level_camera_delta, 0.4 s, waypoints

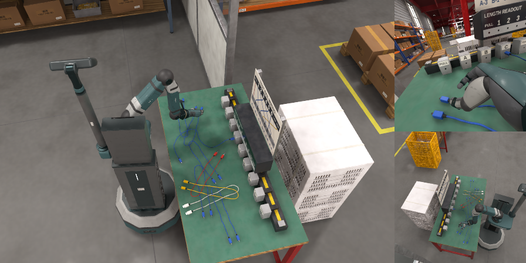R -25 1815 1570, 24 60 76, 95 0 -30, 16, tips 15 25 124, 15 69 125, 7 44 74. Base. Camera 1874, -2 80 60, 100 2 0

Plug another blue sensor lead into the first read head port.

R501508500500500500500t500500500i500500500m500501499 B500500500
